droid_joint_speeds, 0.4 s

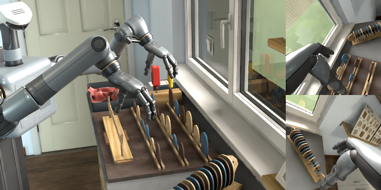R joints 80 61 -42 90 -111 92 -139, 605 -136 1209, 0 0 -100, 100 0 0, 96, tips 17 -13 122, 29 106 124, 6 107 125, -18 107 121. L joints 16 74 16 128 73 -96 37, 495 350 1172, 0 0 -100, -100 0 0, 96, tips 17 13 122, 29 -106 123, 6 -107 125, -18 -107 121. Torso joints 662. Base. Camera 1159 -1286 1727, -39 85 -34, 92 40 -5

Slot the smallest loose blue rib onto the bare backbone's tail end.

[-0.01, 0.04, 0.02, 0.05, 0.02, 0.01, 0.01, 0.00, 0.000, 0.000, 0.000, 0.000, 0.000, 0.000, 0.000, 0.000, 0.000, 0.000, 0.000, 0.000, -0.02, -0.01, 0.05, 0.05, 0.01, -0.03, 0.02, 0.00, 0.000, 0.000, 0.000, 0.000, 0.000, 0.000, 0.000, 0.000, 0.000, 0.000, 0.000, 0.000, 0.000, -0.118, 0.004, -0.172]
